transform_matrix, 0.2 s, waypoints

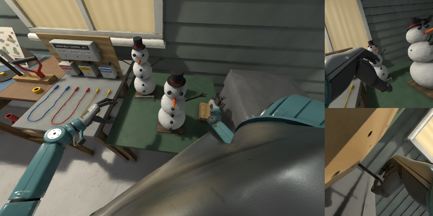R 304 -668 103, -2 -100 -7, 100 -3 1, 8, tips 18 30 107, 18 63 108, 6 44 74. L 511 2 239, -1 -76 -65, -58 53 -62, 85, tips 15 3 125, 21 -97 125, 4 -96 125. Base. Head -33 54. Camera 113 -40 702, 49 -32 -81, -55 -84 0
right matrix: 0.010 1.000 -0.025 0.304 0.068 -0.026 -0.997 -0.668 -0.998 0.008 -0.069 0.103; gripper: 0.008; thumb: 0.018 0.030 0.107; index: 0.018 0.063 0.108; middle: 0.006 0.044 0.074
left matrix: -0.818 -0.576 -0.005 0.511 -0.369 0.531 -0.763 0.002 0.442 -0.622 -0.646 0.239; gripper: 0.085; thumb: 0.015 0.003 0.125; index: 0.021 -0.097 0.125; middle: 0.004 -0.096 0.125
base: 0.000 0.000 0.000
head: -0.577 0.942

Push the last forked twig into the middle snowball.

right matrix: 0.019 1.000 -0.020 0.304 0.072 -0.022 -0.997 -0.668 -0.997 0.017 -0.072 0.103; gripper: 0.001; thumb: 0.018 0.035 0.106; index: 0.018 0.059 0.108
left matrix: -0.816 -0.579 0.000 0.511 -0.372 0.525 -0.765 0.002 0.443 -0.624 -0.644 0.238; thumb: 0.015 0.003 0.124; index: 0.021 -0.097 0.126
head: -0.575 0.942
